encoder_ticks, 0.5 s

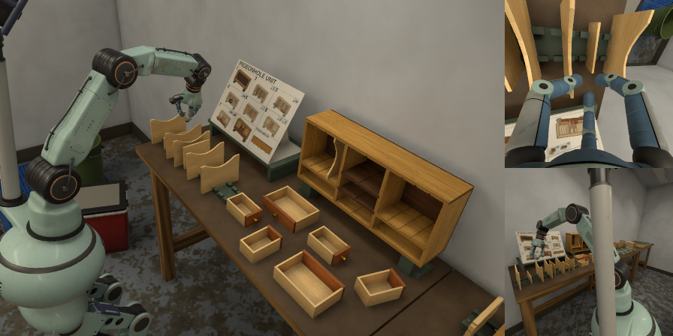R joints -3 27 73 21 69 -60, 565 117 173, 3 34 -94, 56 77 30, 23, tips 0 -19 147, 17 10 147, -17 10 146. Torso joints 230. Base. Camera -356 -1050 943, 62 54 -57, 68 -73 6
2011,2358,2875,2286,2832,1366,23,0,-19,147,17,10,147,-17,10,146,230,0,0,2048

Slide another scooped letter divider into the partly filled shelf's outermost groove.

1791,2408,2797,2044,2882,1435,23,0,-19,146,16,10,147,-16,9,146,230,0,0,2048
